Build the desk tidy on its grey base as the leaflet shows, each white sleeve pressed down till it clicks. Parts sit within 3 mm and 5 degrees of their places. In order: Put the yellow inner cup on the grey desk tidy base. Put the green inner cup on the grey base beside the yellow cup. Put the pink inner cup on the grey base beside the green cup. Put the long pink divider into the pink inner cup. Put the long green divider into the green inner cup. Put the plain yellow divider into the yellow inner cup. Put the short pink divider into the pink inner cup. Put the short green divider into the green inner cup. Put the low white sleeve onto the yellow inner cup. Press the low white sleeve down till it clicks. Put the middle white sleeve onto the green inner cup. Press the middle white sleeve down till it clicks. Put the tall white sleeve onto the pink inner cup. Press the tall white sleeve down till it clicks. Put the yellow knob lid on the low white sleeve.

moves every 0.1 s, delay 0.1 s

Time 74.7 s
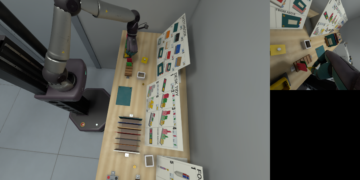C570 R489684387464593502535516408000t515540624i516553626m506545565r490541558l478541553e431584373

R494503525496476495500
R494505525496476495500
R494506525496476495500
R493508525497476495500
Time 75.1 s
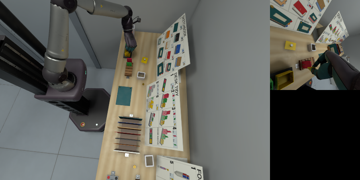C570 R488685395470595488560509420000t515540624i516553626m506545565r490542558l478541552e426584377

R493508525497476495500
R493508524497476495500
R493508524496476495500
R493508524496476494500
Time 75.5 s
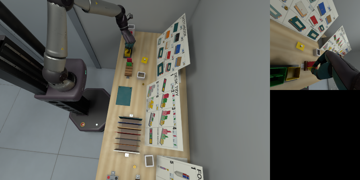C570 R487688403480595477579502439000t515540624i516553626m506545565r490542558l478541552e421585380

R493508525496475494500
R493509524496476495500
R493511523497477495500
R494515519498481496500e493507509
